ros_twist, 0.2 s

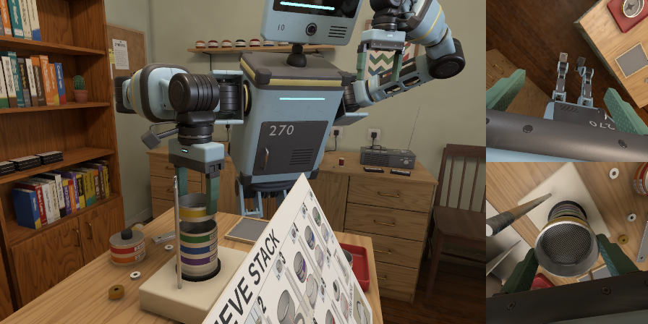R 520 -420 200, 0 0 -100, -86 -51 0, 79. L 339 136 456, 0 0 -100, 0 -100 0, 110. Base. Camera 1064 -498 421, -92 29 -25, 30 95 2

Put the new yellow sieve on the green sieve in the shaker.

right_twist: {linear: {x: -0.003, y: -0.003, z: -0.008}, angular: {x: 0.00, y: 0.00, z: 0.00}}
right_gripper: {position: 0.068}
left_twist: {linear: {x: 0.000, y: 0.000, z: 0.000}, angular: {x: 0.00, y: 0.00, z: 0.00}}
left_gripper: {position: 0.110}
cmd_vel: {linear: {x: 0.000, y: 0.000}, angular: {z: 0.00}}
